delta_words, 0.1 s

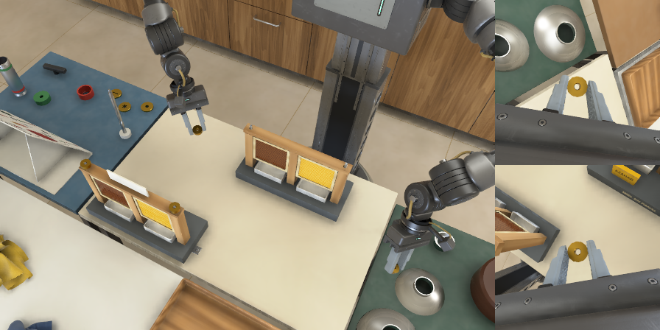R -161 990 836, 21 92 -33, -95 11 -29, 29. L 357 1027 417, -19 88 -43, -87 -35 -35, 28. Base. Camera 1210, -1 82 58, 100 1 0

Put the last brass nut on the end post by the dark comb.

R right 58 up 22 away 1 tipnear 3 ccw 15 tipright 1 close 29 L right 0 close 28 B500500500
